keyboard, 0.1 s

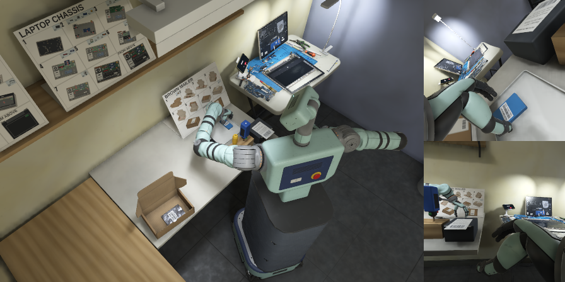R 532 1497 1150, -73 67 -10, -34 -23 91, 54, tips 13 6 105, 18 73 105, 4 73 105. L 105 1551 1287, 2 100 2, -71 2 -70, 55, tips 13 -5 104, 17 -73 105, 3 -73 106. Base. Camera 1597, 1 81 59, 100 -1 0

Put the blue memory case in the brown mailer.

L> f7
